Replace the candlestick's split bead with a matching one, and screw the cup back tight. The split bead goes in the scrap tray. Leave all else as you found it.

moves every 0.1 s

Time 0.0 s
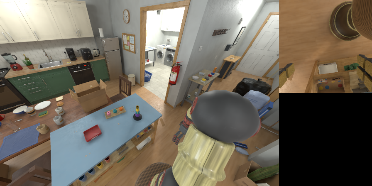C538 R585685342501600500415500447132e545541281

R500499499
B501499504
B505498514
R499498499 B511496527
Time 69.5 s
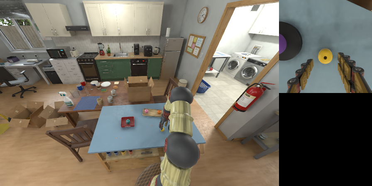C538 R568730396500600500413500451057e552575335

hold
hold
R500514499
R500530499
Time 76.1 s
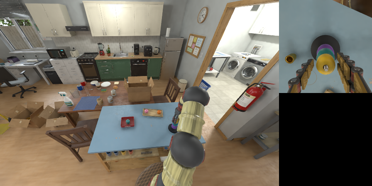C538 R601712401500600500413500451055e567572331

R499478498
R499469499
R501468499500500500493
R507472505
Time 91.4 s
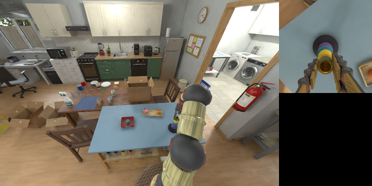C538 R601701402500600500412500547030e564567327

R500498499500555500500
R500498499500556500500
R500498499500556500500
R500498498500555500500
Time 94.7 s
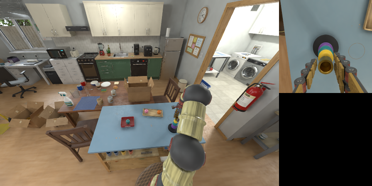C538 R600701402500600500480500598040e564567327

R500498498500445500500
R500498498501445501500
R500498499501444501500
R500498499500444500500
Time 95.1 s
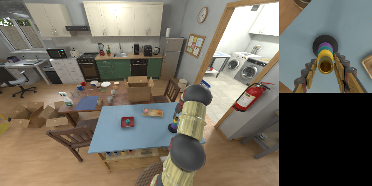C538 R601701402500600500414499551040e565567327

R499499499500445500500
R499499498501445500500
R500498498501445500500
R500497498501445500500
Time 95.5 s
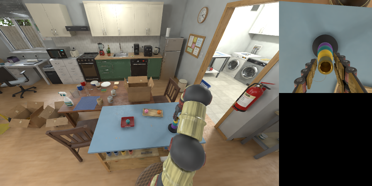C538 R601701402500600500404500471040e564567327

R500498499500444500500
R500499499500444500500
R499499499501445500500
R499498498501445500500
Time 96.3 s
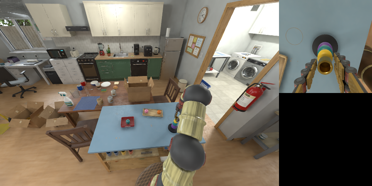C538 R601701402500600499539499408040e565567327

R499498499501449500500
R499498498500468500500
R500498498500492500500
R500498498500522500500
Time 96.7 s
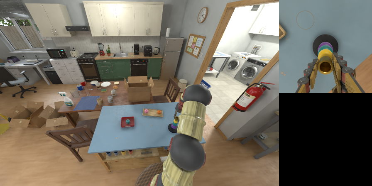C538 R600701402500600500578500437031e564567327

R500498498500545500500
R500498498500554500500
R500498498500555500500
R500498498500555500500
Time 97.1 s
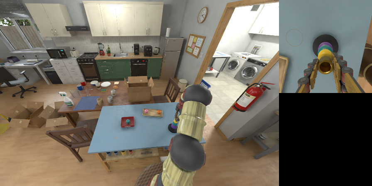C538 R601701402500600500514500401030e565567327

R500498498499555500500
R500498498499555500500
R500498498499556500500
R500498499499556500500
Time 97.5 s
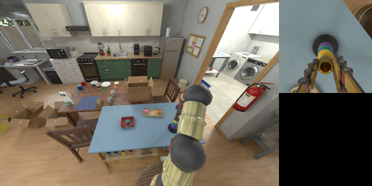C538 R601701402500600501444500417030e565567326

R500498499499555500500
R500498499499555500500
R500498499499556500500
R500498499499556500500
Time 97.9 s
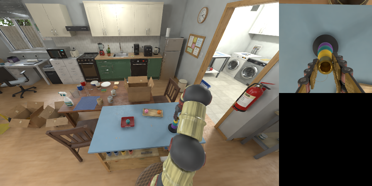C538 R601702402500600500400500496030e564567327

R500498499500555501500
R500498499500555500500
R500498499500555500500
R500498498500556500500
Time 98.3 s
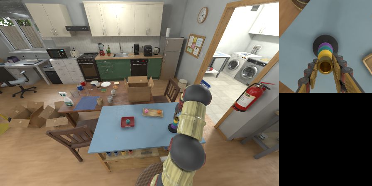C538 R601702402500600500430500571030e565567327

R500498498500556500500
R500499498500555500500
R500499498500555500500
R500499498499556500500
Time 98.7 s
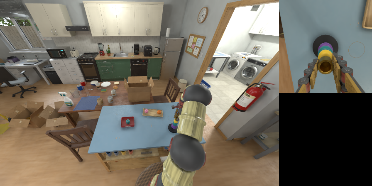C538 R601702402500600500506500600030e565567327

R500499498499556500500
R500499498499555500500
R500499498499555500500
R500499498499555500500
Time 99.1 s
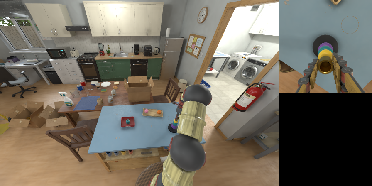C538 R601702402500600501571499570030e565567327

R500499498499555500500
R500499498499556500500
R500499498499552501510
R500499498499532501500
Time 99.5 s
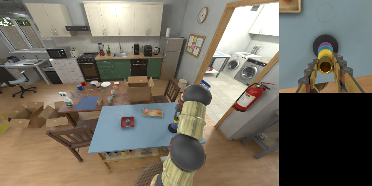C538 R601702402500600500599500486030e565567327

R500498498500511500500
hold
hold
hold
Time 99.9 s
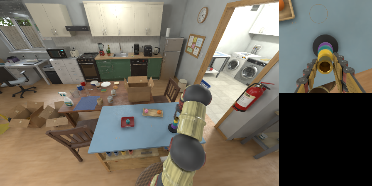C538 R601702402500600500597500476037e564567327

R499499499500500500500
hold
hold
hold
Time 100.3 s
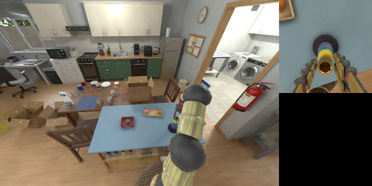C538 R601702402500600500597500476040e564567327

hold
R500498498500477500500
R500498498500453500500
R499498498500445500500
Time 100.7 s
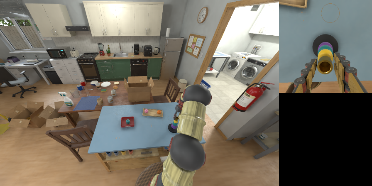C538 R601702402500600500598500520040e564567327

R499498498500445500500
R500498499501445501500
R500498499501445501500
R500498498500444500500
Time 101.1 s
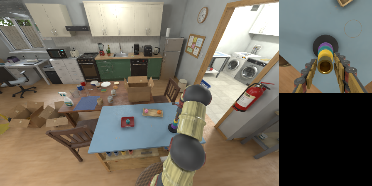C538 R601702402500600500560500580040e565567327

R500498498500444500500
R499498499501445500500
R500498499501445500500
R500498498500445500500
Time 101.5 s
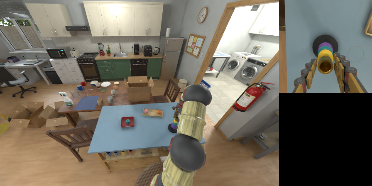C538 R601702402500600500470500595040e564567327

R500498498500445500500
R499498499500444500500
R499498499500444500500
R500498498501445500500
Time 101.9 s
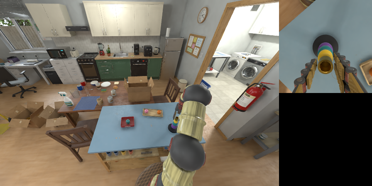C538 R600702402500600500409500541040e564567327

R500499498501445501500
R500498498500445500500
R500498499500445500500
R499498499501444500500
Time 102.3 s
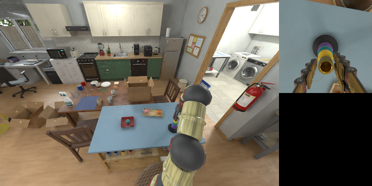C538 R601702402500600500408500461040e564567327

R499499498501444500500
R500498498500445500500
R500498498500445500500
R500498499501445500500
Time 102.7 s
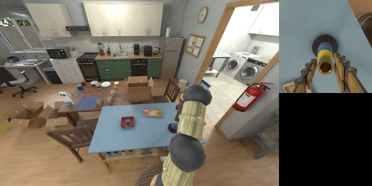C538 R601702402500600500468500405040e565567327

R499498499501445500500
R499498498500445500500
R499498498500444500460
R500498499501444500500
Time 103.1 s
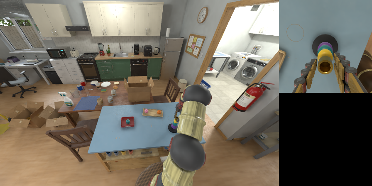C538 R600702402500600500549500413040e564567327

R500498499501449500500
R500498498500468500500
R499498498500492500500
R499498498500522500500
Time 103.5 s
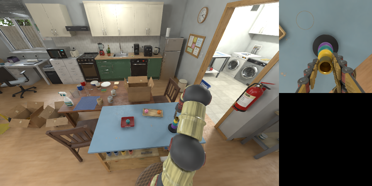C538 R601702402500600500577500436031e564567327

R500498498500545500500
R500498498500554500500
R500498498500555500500
R500498498500555500500
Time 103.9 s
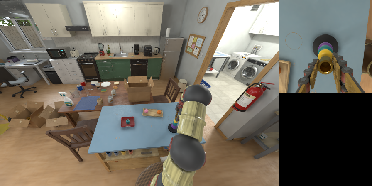C538 R601702402500600500504500400030e564567327

R500498498500555500500
R500498498499556500500
R500498498499556500500
R500498498499555500500
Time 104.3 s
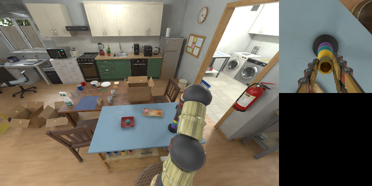C538 R601702402500600501428501430030e565567327

R500498499499555500500
R500499499499556500500
R500499499499556500500
R500499499500555500500
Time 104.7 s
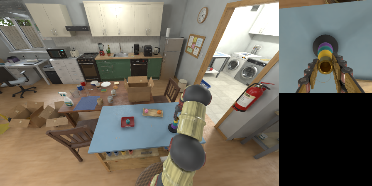C538 R601702402500600500400500506030e565567327

R500499499500555500500
R500499499500555500500
R500499499500556500500
R500499499500556500500
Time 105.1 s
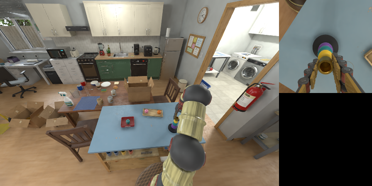C538 R601702402500600500438500578030e565567327

R500499499500555500500
R500499499500555500500
R500499499500556500500
R500499499499556500500
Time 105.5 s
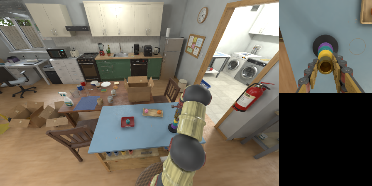C538 R601702402501600500516500599030e565567327

R501499498499555500500
R500499498499555500500
R500499498499556500500
R500499498499556500500
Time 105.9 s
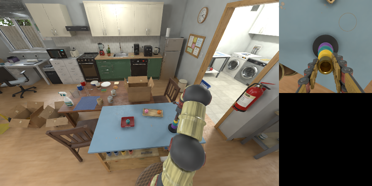C538 R601702402501600500584499554030e565567327

R500499498499555500500
R500499498499555501500
R500499498500552501510
R500499498500533500500
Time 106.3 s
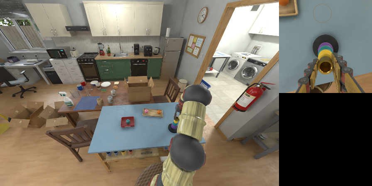C538 R601702402500600500598500480030e565567327

hold
hold
hold
hold
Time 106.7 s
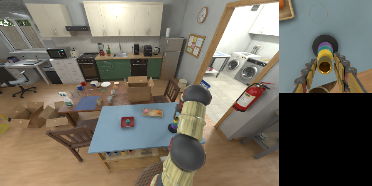C538 R601702402500600500597500477040e564567327

hold
hold
hold
R500498499500478501500
R500498499500455501500
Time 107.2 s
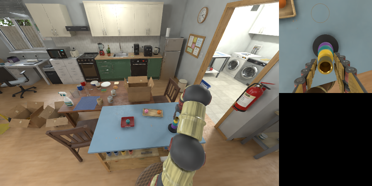C538 R601702402500600500599500489040e565567327

R500498498500446500500
R500498498501445500500
R499498498501445500500
R499498498501446500500
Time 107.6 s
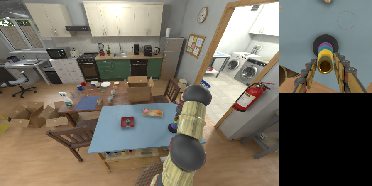C538 R601702402500600500576500566040e564567327

R500498499500446500500
R500498499500446500500
R500498499500446500500
R500498498501445500500
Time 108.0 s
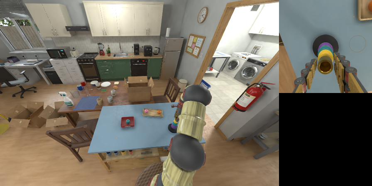C538 R601702402500600500504500600040e564567327

R500498498501445500500
R499498498500446500500
R499498498500446500500
R500499499500446500500
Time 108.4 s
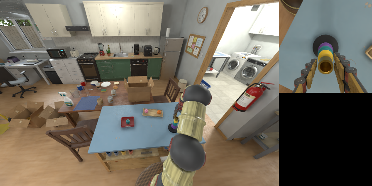C538 R600702402500600500429500571040e564567327

R500499499500446500500
R500498499500445500500
R499498498501445500500
R499498498501446500500
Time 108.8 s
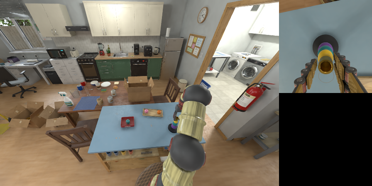C538 R601702402500600500400500507040e564567327

R500498498500446500500
R500498499500446500460
R500498499500446500500
R500498498500449500500
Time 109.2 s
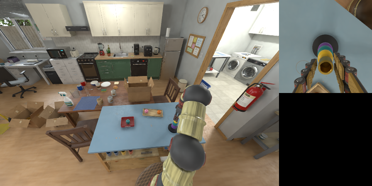C538 R601702402500600500434500425040e564567327

R499498498500468500500
R499498499501492500500
R499498499500520500500
R499498498500542500500
